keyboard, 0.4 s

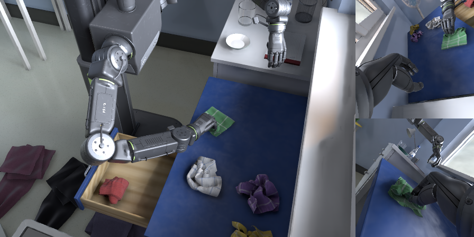R 91 1080 867, 39 82 42, 56 -58 60, 0, tips 11 31 105, 14 43 105, 3 43 106, -11 38 102, -24 40 92. L 336 924 1051, 0 100 0, 2 0 100, 28, tips 13 -19 105, 18 -60 105, 3 -60 105, -11 -60 103, -23 -62 92. Base. Camera 1217, -2 77 64, 100 3 0

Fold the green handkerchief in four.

R> a1 z23 thumb -2 -37 10 index 1 30 5 middle -1 23 4 ring -1 21 1 little 0 19 0
